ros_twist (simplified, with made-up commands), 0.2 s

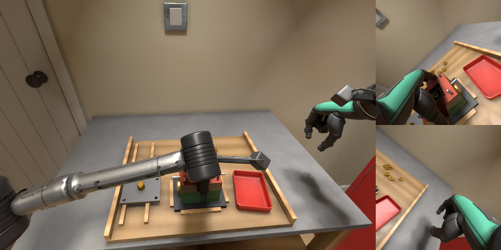R 490 -370 185, 0 1 -100, 100 1 0, 19, tips 15 23 124, 16 71 125, 6 43 74, -10 40 66, -21 39 59. L 472 -79 98, 9 -1 -100, -99 14 -9, 96, tips 16 14 121, 21 -102 125, 3 -114 123, -13 -113 118, -28 -101 104. Base. Camera 152 -8 484, 82 -8 -57, -9 -100 1

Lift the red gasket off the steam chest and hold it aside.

right_twist: {linear: {x: 0.000, y: 0.000, z: 0.000}, angular: {x: 0.00, y: 0.00, z: 0.00}}
right_gripper: {position: 0.019}
right_thumb: {thumb_x: 0.000, thumb_y: 0.000, thumb_z: 0.000}
right_index: {index_x: 0.000, index_y: 0.000, index_z: 0.000}
right_middle: {middle_x: 0.000, middle_y: 0.000, middle_z: 0.000}
right_ring: {ring_x: 0.000, ring_y: 0.000, ring_z: 0.000}
right_little: {little_x: 0.000, little_y: 0.000, little_z: 0.000}
left_twist: {linear: {x: 0.000, y: 0.000, z: 0.000}, angular: {x: 0.00, y: 0.00, z: 0.00}}
left_gripper: {position: 0.094}
left_thumb: {thumb_x: 0.000, thumb_y: 0.000, thumb_z: 0.000}
left_index: {index_x: 0.000, index_y: 0.000, index_z: 0.000}
left_middle: {middle_x: 0.000, middle_y: 0.000, middle_z: 0.000}
left_ring: {ring_x: 0.000, ring_y: 0.000, ring_z: 0.000}
left_little: {little_x: 0.000, little_y: 0.000, little_z: 0.000}
cmd_vel: {linear: {x: 0.000, y: 0.000}, angular: {z: 0.00}}
